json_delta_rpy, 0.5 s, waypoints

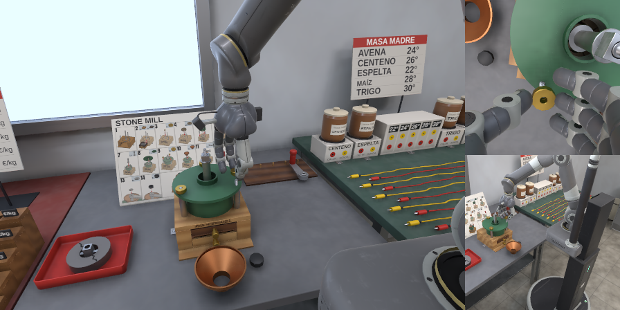R 489 232 214, 6 1 -100, 98 19 6, 24, tips 0 -24 176, 30 20 177, 0 24 178, -30 20 177. Base. Camera -80 323 533, 89 -13 -44, -16 -99 -3

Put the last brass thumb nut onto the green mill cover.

{"arm": {"position": {"x": -0.2, "y": 0.2, "z": -7.6}, "rotation": {"roll": 0.2, "pitch": -0.2, "yaw": 0.0}, "grip": 0.06, "thumb": {"thumb_x": 0.0, "thumb_y": 3.3, "thumb_z": -1.4}, "index": {"index_x": 0.0, "index_y": 0.7, "index_z": -0.3}, "middle": {"middle_x": 0.0, "middle_y": -4.1, "middle_z": -1.3}, "ring": {"ring_x": 0.0, "ring_y": -0.1, "ring_z": 0.0}}}
